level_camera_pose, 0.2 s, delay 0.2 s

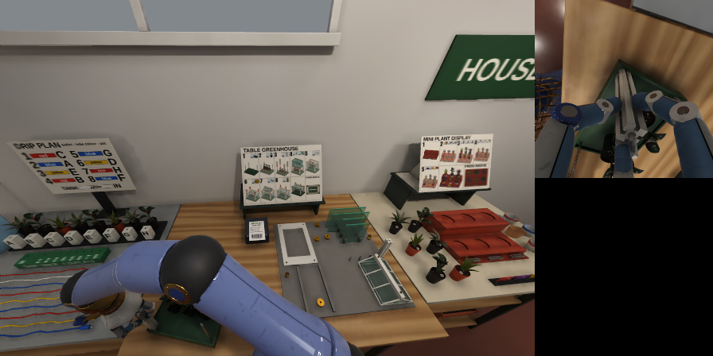R -394 676 199, 3 100 8, 16 -8 98, 14, tips 0 -11 145, 16 9 147, -14 7 147. Base. Camera 805, 0 58 81, 100 0 0
R402669300503600508516492598014t500500500i500500500m500500500 B500500500

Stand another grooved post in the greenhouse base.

R401666300503600508516492598019t500497500i502501500m497501501
